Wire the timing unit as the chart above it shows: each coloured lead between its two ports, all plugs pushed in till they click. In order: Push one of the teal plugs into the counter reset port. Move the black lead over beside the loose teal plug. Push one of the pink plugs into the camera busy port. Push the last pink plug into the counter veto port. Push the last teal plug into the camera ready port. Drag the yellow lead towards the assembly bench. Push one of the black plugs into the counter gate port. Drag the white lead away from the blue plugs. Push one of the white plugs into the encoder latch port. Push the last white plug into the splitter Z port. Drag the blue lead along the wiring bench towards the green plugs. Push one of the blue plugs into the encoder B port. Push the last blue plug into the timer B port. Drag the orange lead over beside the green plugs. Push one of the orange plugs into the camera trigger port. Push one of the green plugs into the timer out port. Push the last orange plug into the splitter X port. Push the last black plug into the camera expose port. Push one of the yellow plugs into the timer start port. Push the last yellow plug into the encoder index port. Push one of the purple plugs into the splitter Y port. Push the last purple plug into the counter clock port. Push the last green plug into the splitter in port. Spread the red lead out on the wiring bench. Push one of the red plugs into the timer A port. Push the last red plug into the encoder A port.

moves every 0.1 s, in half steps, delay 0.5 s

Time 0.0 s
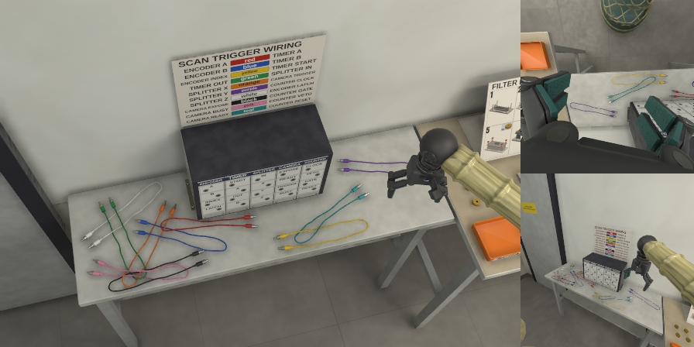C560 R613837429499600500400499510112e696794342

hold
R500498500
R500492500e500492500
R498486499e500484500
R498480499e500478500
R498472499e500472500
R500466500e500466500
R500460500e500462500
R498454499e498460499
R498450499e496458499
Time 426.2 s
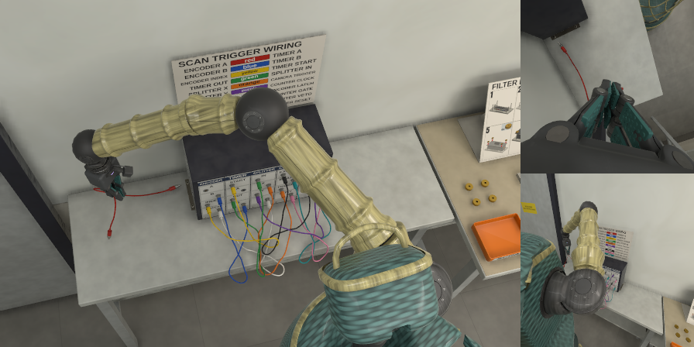C560 R407866443508600496457500410002e509754432

hold
hold
hold
hold
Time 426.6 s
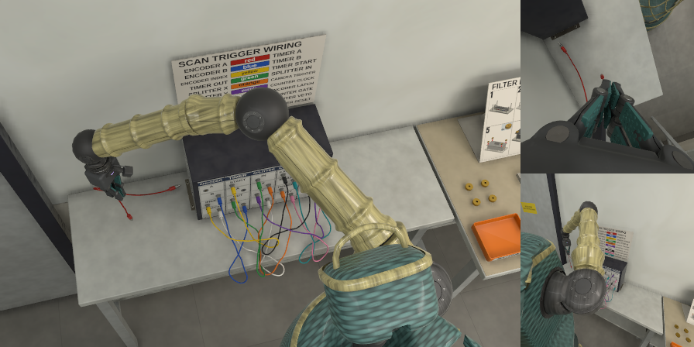C560 R407866443508600496457500410002e509754432

hold
hold
hold
hold
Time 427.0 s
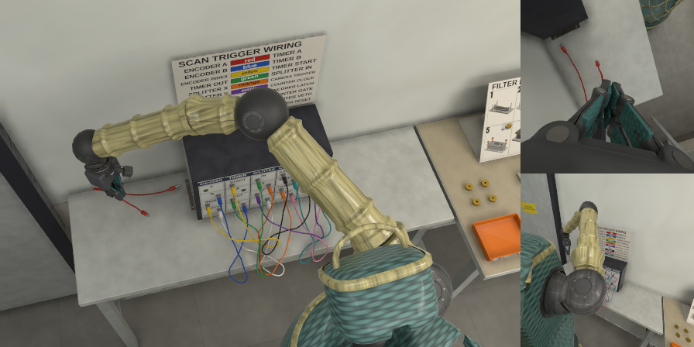C560 R407866443508600496457500410002e509754432

hold
hold
hold
hold
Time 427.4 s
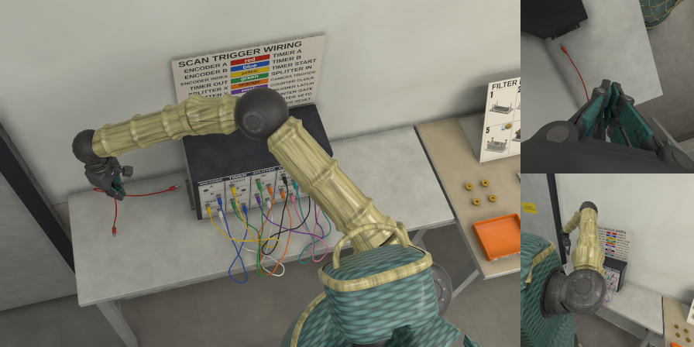C560 R407866443508600496457500410002e509754432

hold
hold
hold
hold
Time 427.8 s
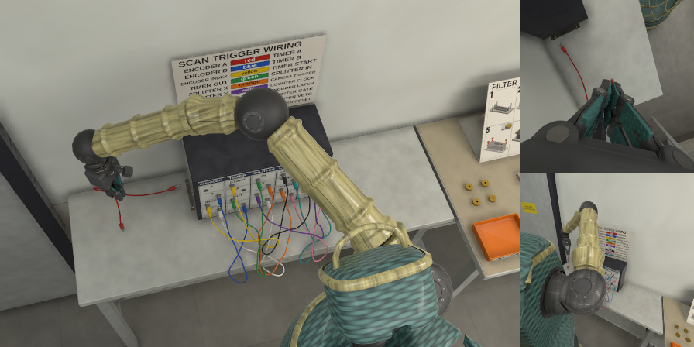C560 R407866443508600496457500410002e509754432

hold
hold
hold
hold
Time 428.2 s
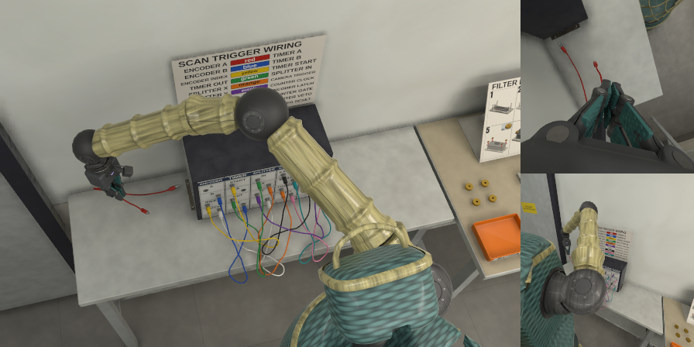C560 R407866443508600496457500410002e509754432

hold
hold
hold
hold
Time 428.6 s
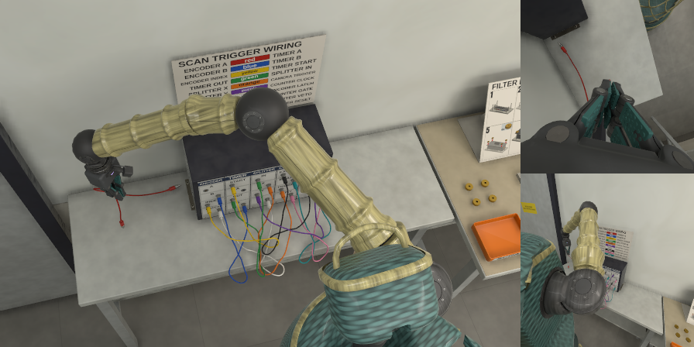C560 R407866443508600496457500410002e509754432

hold
hold
hold
hold
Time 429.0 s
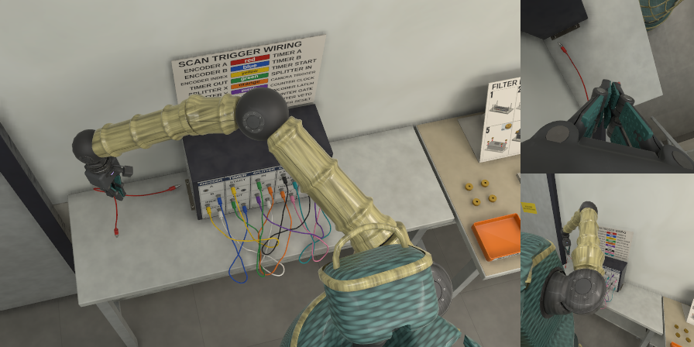C560 R407866443508600496457500410002e509754432

hold
hold
R501476498
R502450499
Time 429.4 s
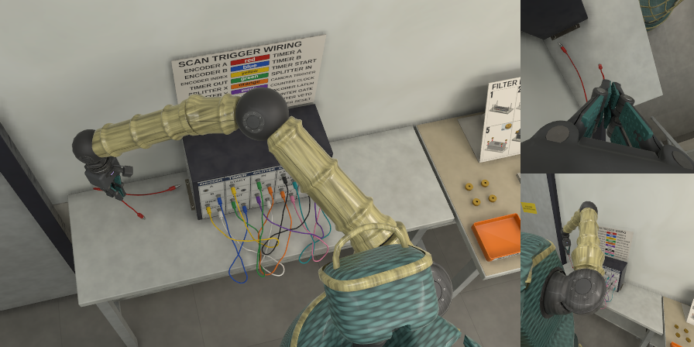C560 R407866443508600496457500410002e509754432

R504426499499500498500
R507416498498500493500
R506410500497500491500e513474491
R506412500495500490500
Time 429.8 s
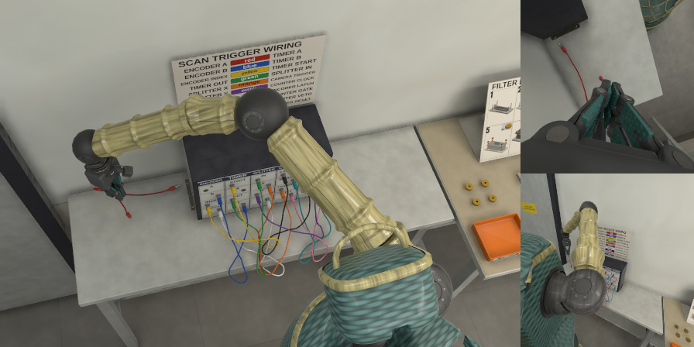C560 R408865443508600496457500410002e509754432

R508412502495500490500
R510410501495500488500
R509410499495500488500
R507414498495500490500e503486490
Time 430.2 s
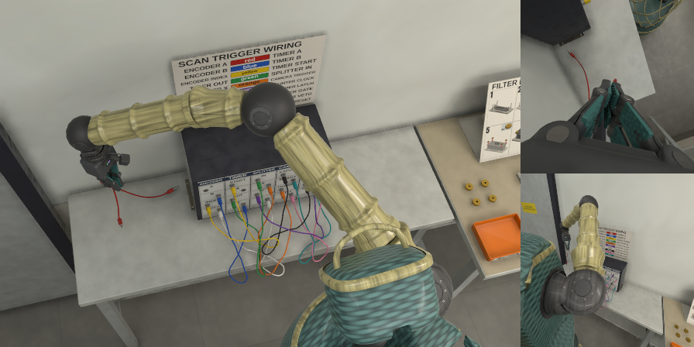C560 R409849443511599495457500410002e512747430

R506428502e504486493
R505446504e504488493
R502470501499500498500
R501490498
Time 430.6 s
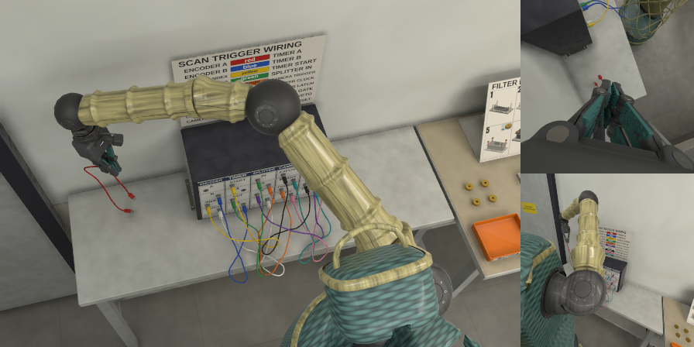C560 R411826443519598491457500410002e514741427

hold
hold
hold
hold
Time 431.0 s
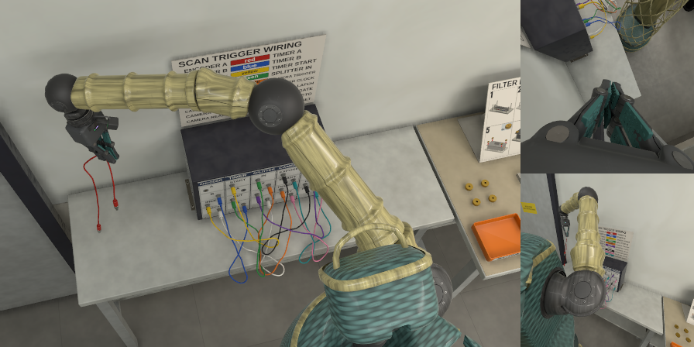C560 R412814444521597490457500410002e515738425

hold
hold
hold
hold
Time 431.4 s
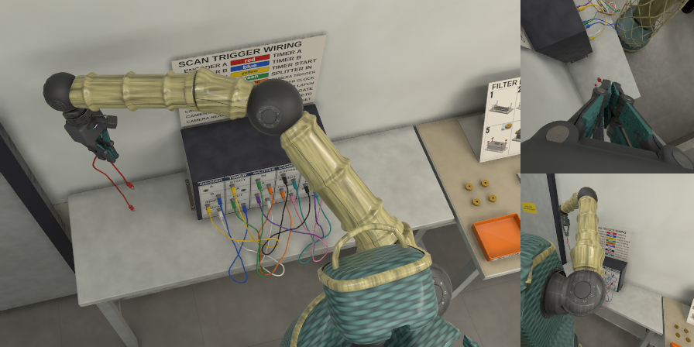C560 R412814443522597489457500410002e515738425

hold
hold
hold
hold
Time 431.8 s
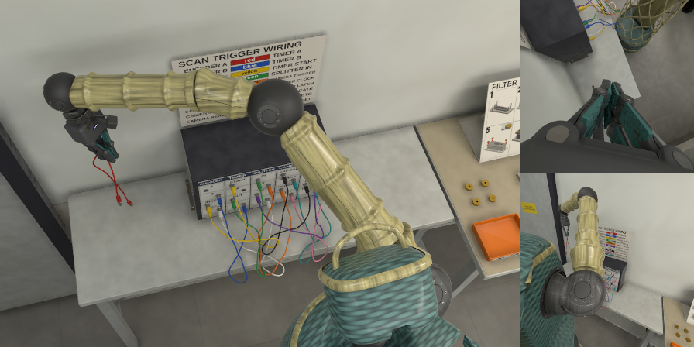C560 R412814443522597489457500410002e515738425

hold
hold
hold
hold
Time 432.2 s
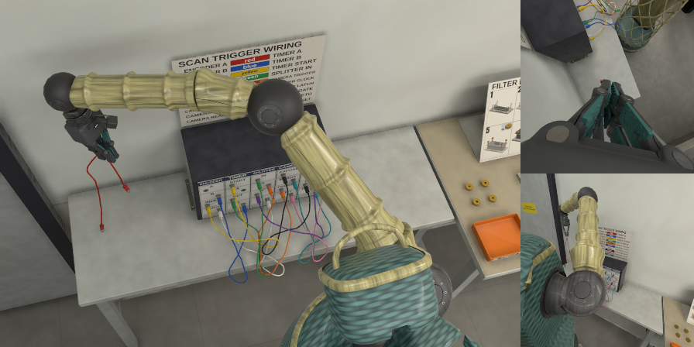C560 R412814443522597489457500410002e515738425

hold
hold
hold
hold
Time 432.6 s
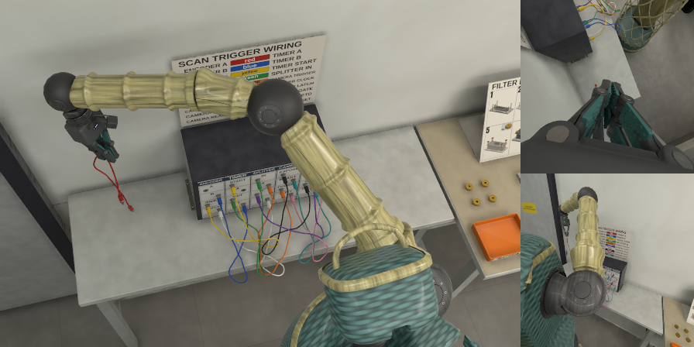C560 R412814443522597489457500410002e515738425

hold
hold
hold
hold
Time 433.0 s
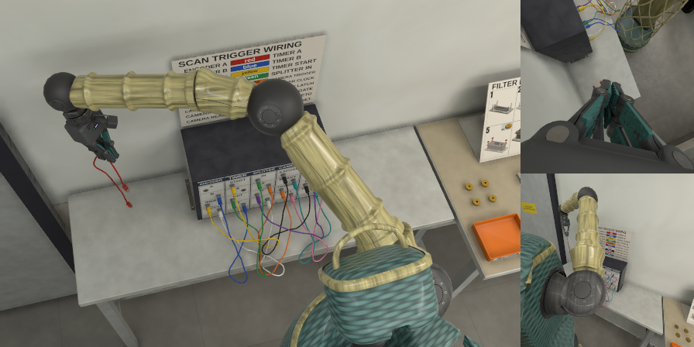C560 R412814443522597489457500410002e515738425

hold
hold
hold
hold
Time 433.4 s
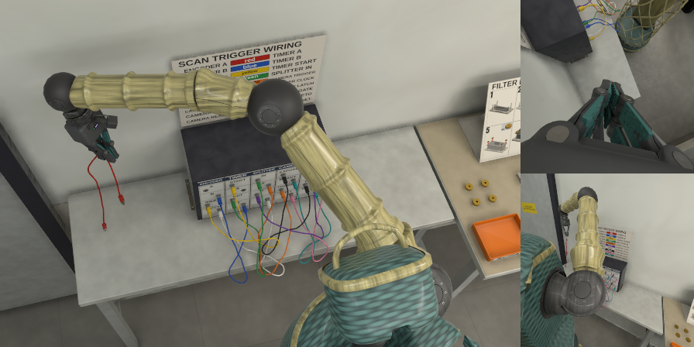C560 R412814443522597489457500410002e515738425

hold
hold
hold
hold
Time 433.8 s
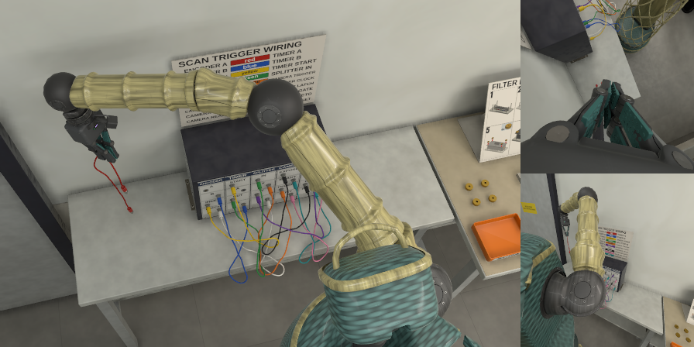C560 R412814443522597489457500410002e515738425

hold
hold
hold
hold
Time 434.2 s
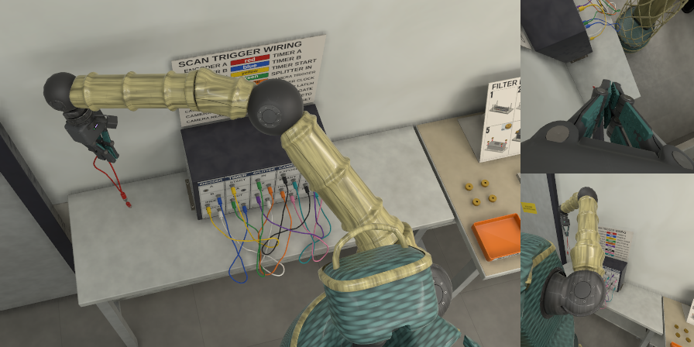C560 R412814443522597489457500410002e515738425

hold
hold
hold
hold
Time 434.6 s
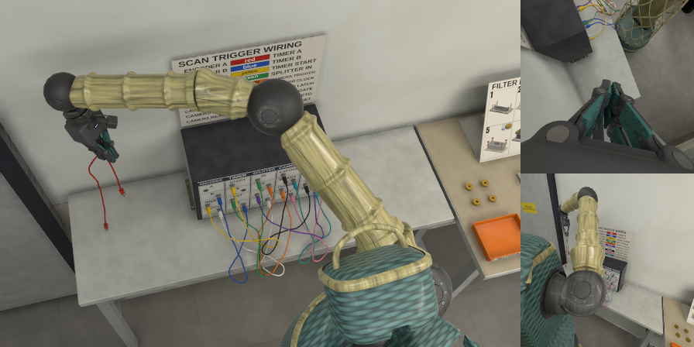C560 R412814443522597489457500410002e515738425

hold
hold
hold
hold
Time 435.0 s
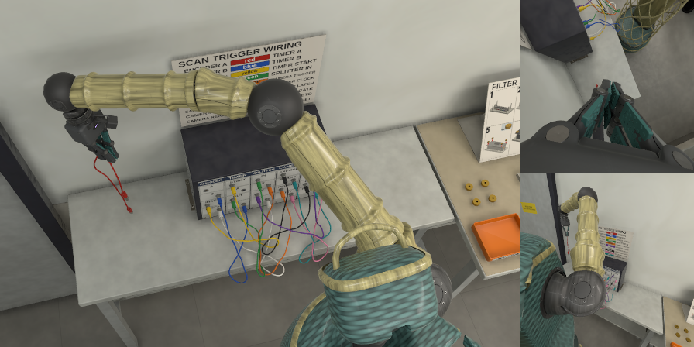C560 R412814443522597489457500410002e515738425

hold
hold
hold
hold
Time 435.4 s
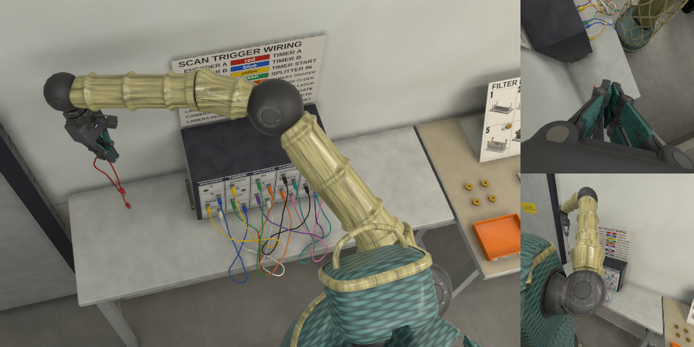C560 R412814443522597489457500410002e515738425

hold
hold
hold
hold
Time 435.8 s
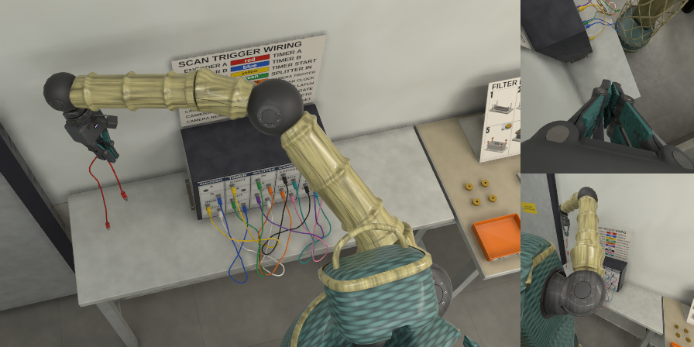C560 R412814443522597489457500410002e515738425

hold
hold
hold
hold
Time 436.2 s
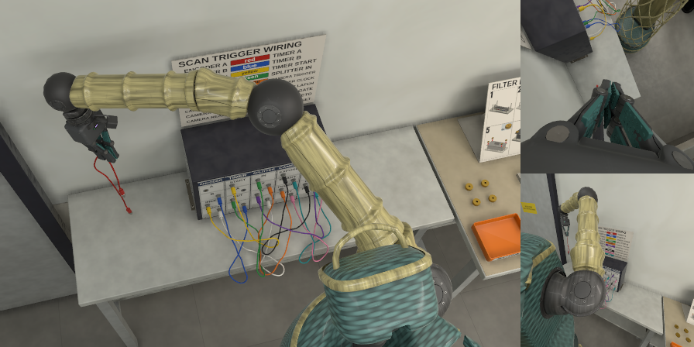C560 R412814443522597489457500410002e515738425

hold
hold
hold
hold
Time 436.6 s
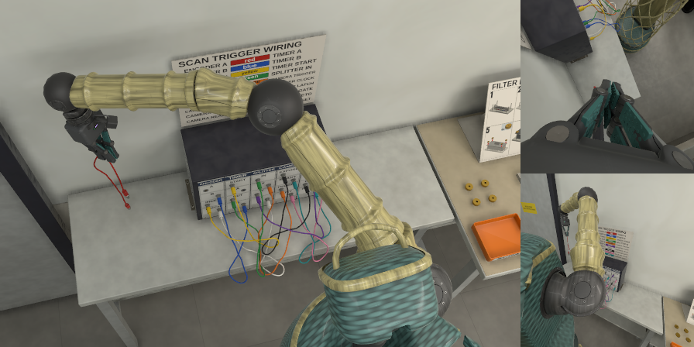C560 R412814443522597489457500410002e515738425

hold
hold
hold
hold
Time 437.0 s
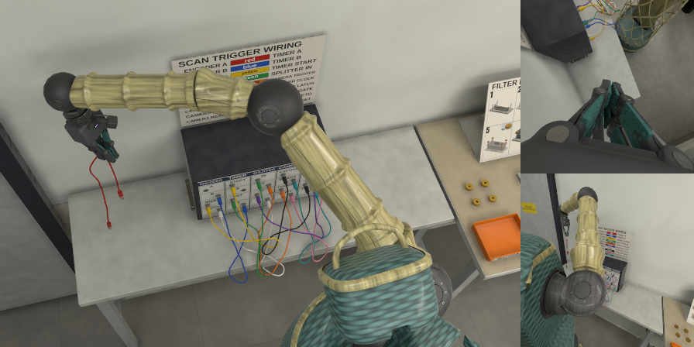C560 R412814443522597489457500410002e515738425

hold
hold
hold
hold
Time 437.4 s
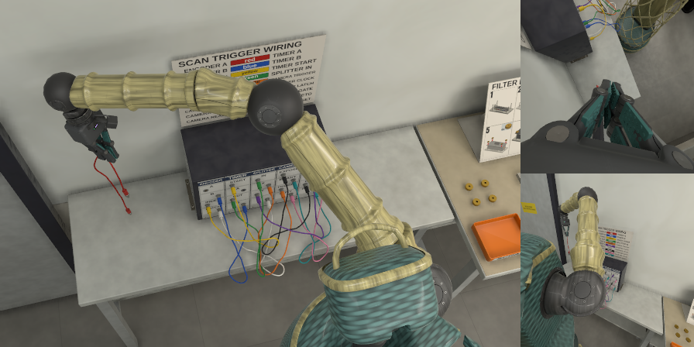C560 R412814443522597489457500410002e515738425

hold
hold
hold
hold
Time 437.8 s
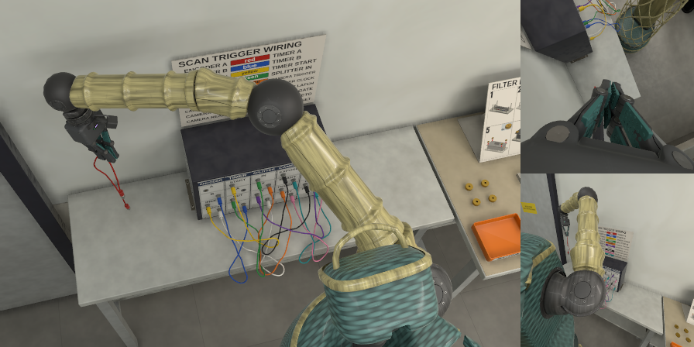C560 R412814443522597489457500410002e515738425

hold
hold
hold
hold
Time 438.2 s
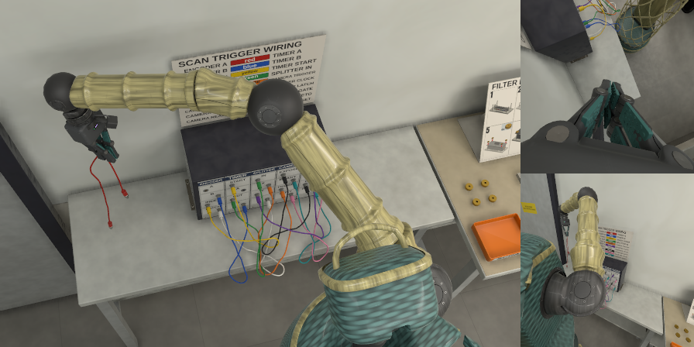C560 R412814443522597489457500410002e515738425

hold
hold
hold
hold
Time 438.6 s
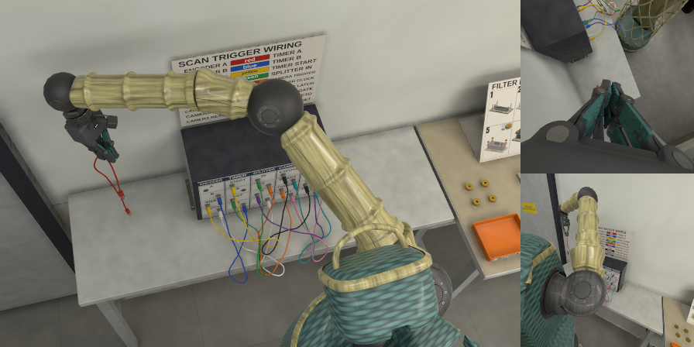C560 R412814443522597489457500410002e515738425

hold
hold
hold
hold
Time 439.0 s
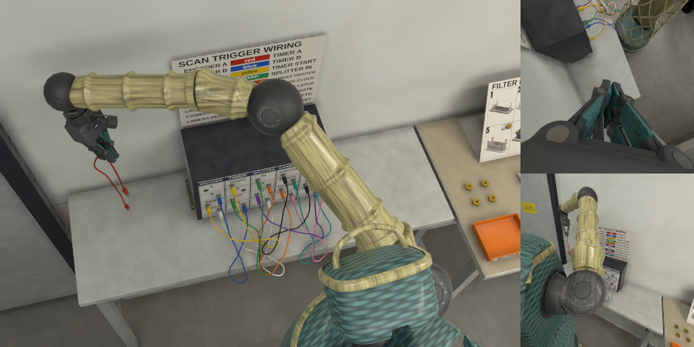C560 R412814443522597489457500410002e515738425

hold
hold
hold
hold
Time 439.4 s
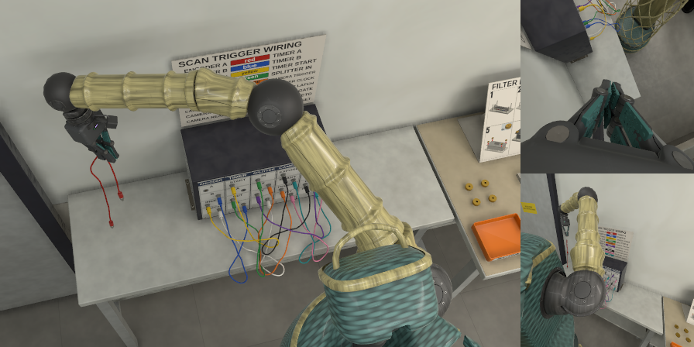C560 R412814443522597489457500410002e515738425

hold
hold
hold
hold
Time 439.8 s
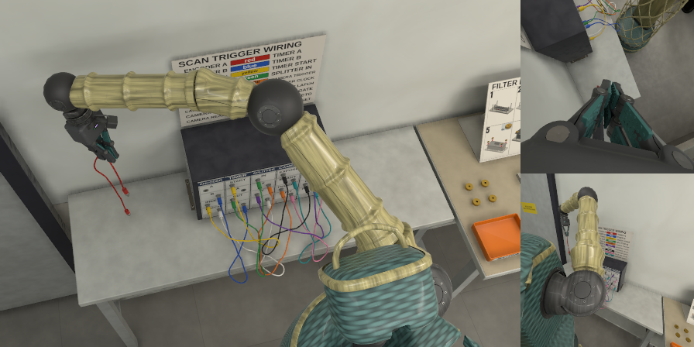C560 R412814443522597489457500410002e515738425

hold
hold
hold
hold
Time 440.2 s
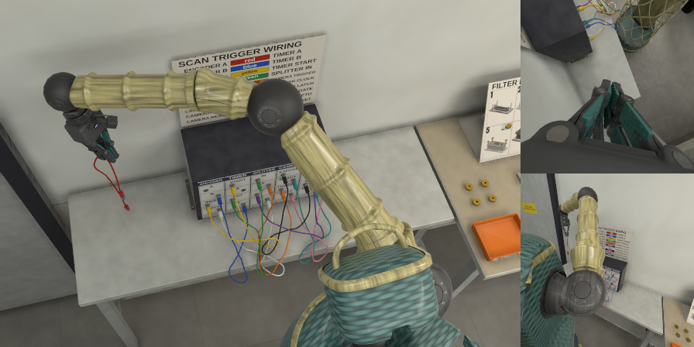C560 R412814443522597489457500410002e515738425

hold
hold
hold
hold
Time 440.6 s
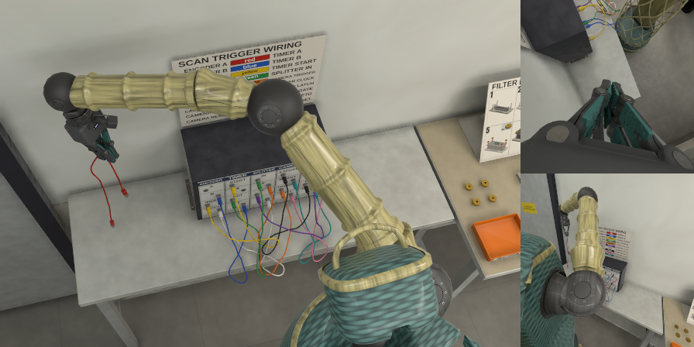C560 R412814443522597489457500410002e515738425

hold
hold
hold
hold
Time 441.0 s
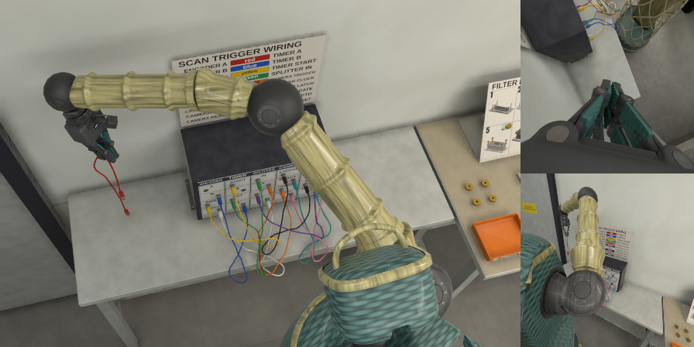C560 R412814443522597489457500410002e515738425

hold
hold
hold
hold
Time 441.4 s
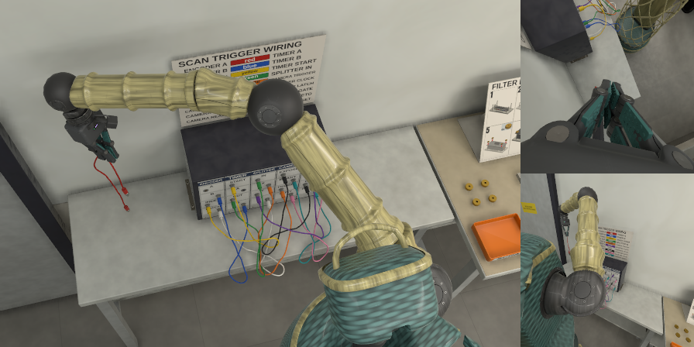C560 R412814443522597489457500410002e515738425

hold
hold
hold
hold
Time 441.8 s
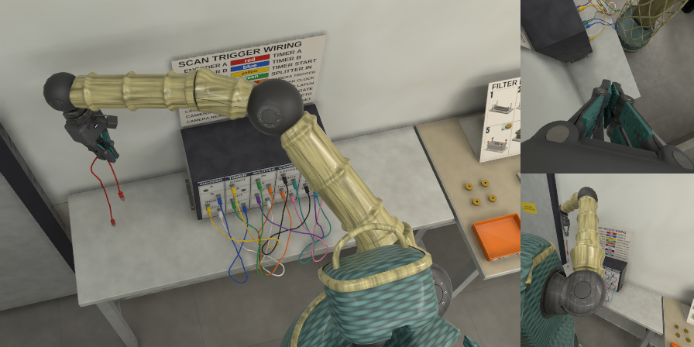C560 R412814443522597489457500410002e515738425

hold
hold
hold
hold
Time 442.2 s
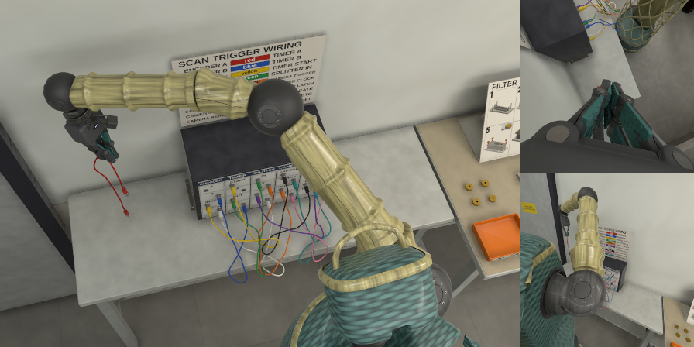C560 R412814443522597489457500410002e515738425

hold
hold
hold
hold
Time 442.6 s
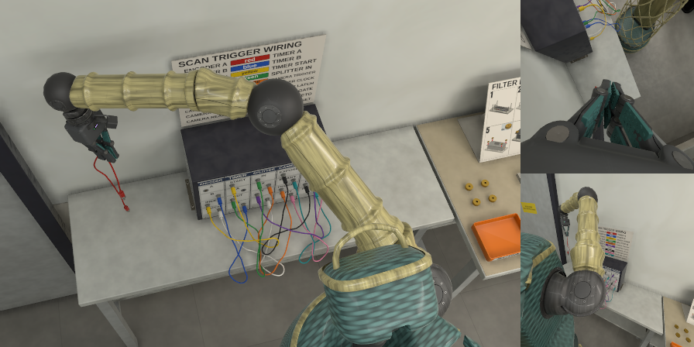C560 R412814443522597489457500410002e515738425

hold
hold
hold
hold
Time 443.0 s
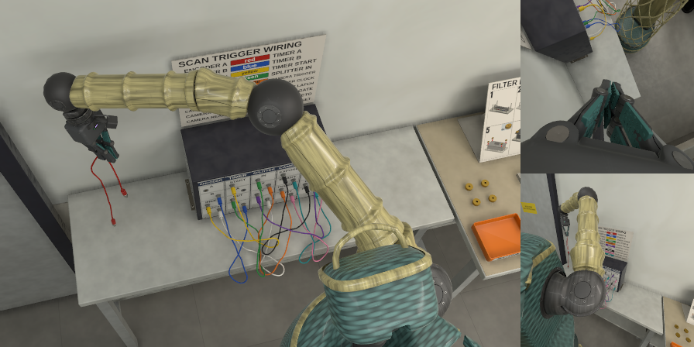C560 R412814443522597489457500410002e515738425

hold
hold
hold
hold
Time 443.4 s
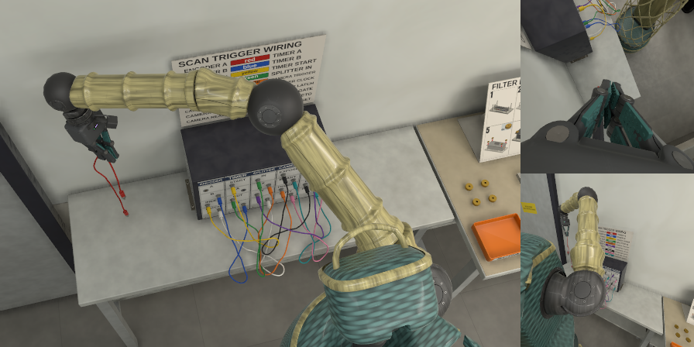C560 R412814443522597489457500410002e515738425

hold
hold
hold
hold
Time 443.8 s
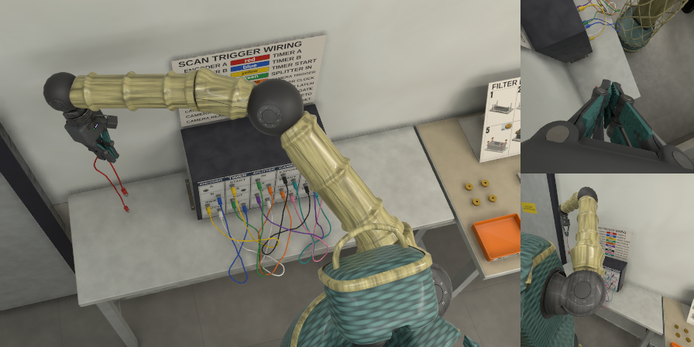C560 R412814443522597489457500410002e515738425

hold
hold
hold
hold
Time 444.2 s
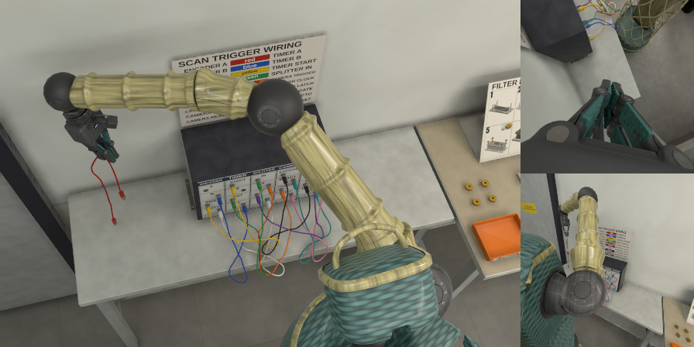C560 R412814443522597489457500410002e515738425

hold
hold
hold
hold
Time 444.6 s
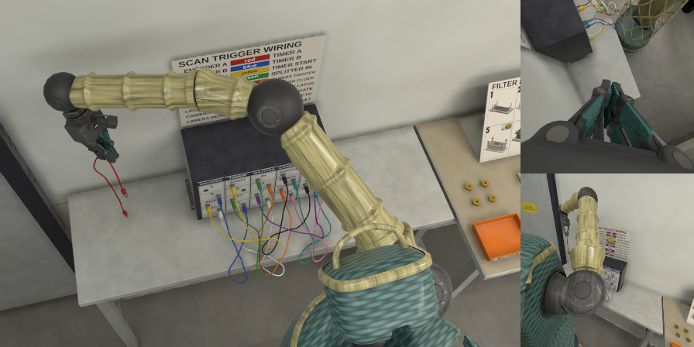C560 R412814443522597489457500410002e515738425

hold
hold
hold
hold
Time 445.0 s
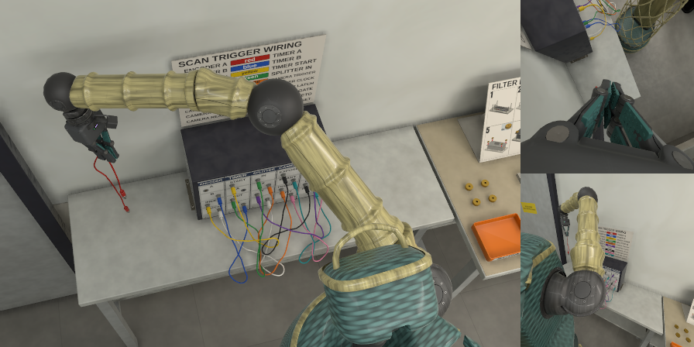C560 R412814443522597489457500410002e515738425

hold
hold
hold
hold
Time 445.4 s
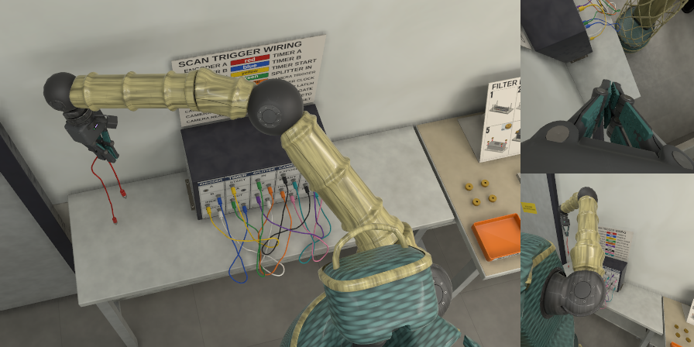C560 R412814443522597489457500410002e515738425

hold
hold
hold
hold
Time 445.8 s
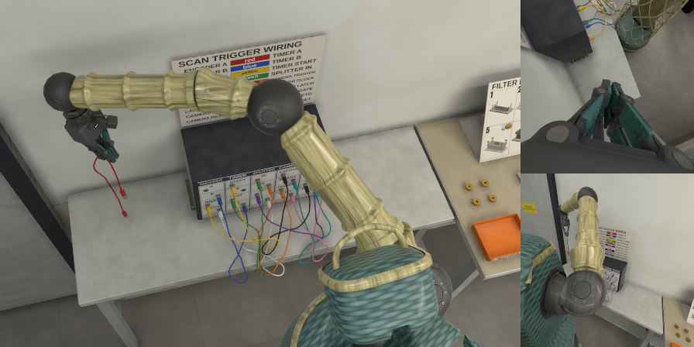C560 R412814443522597489457500410002e515738425

hold
hold
hold
hold
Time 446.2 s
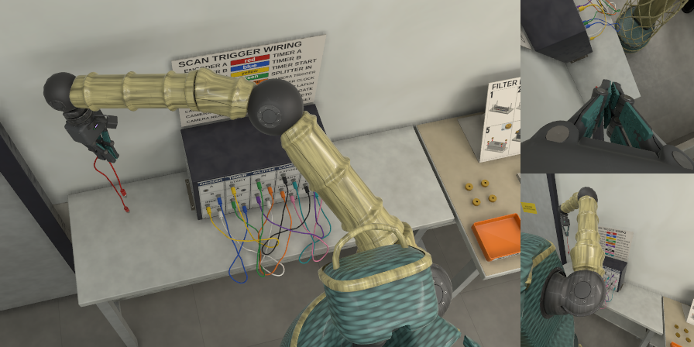C560 R412814443522597489457500410002e515738425

hold
hold
hold
hold
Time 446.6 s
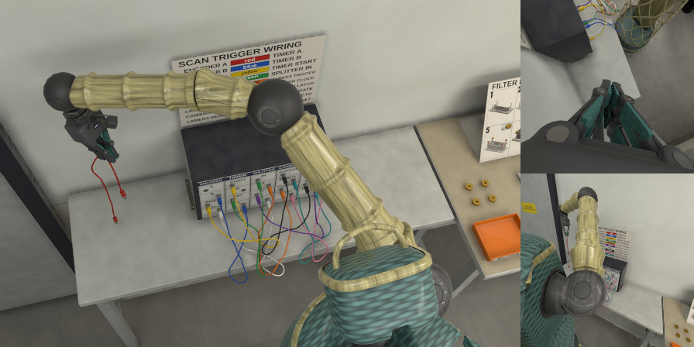C560 R412814443522597489457500410002e515738425

hold
hold
hold
hold
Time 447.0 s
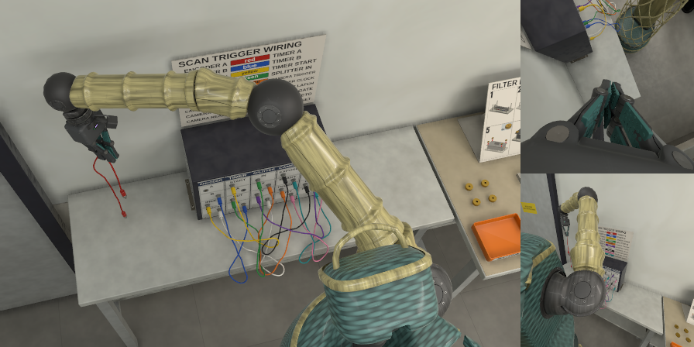C560 R412814443522597489457500410002e515738425

hold
hold
hold
hold
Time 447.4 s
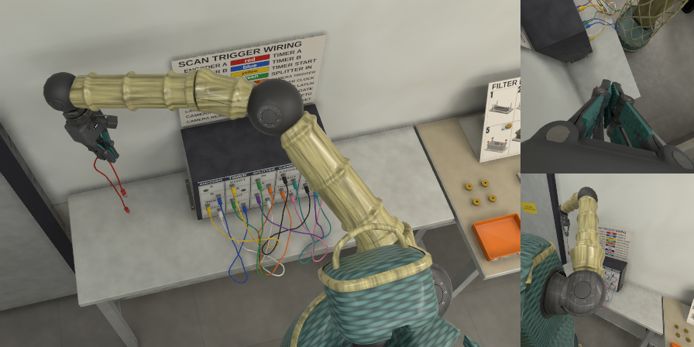C560 R412814443522597489457500410002e515738425

hold
hold
hold
hold
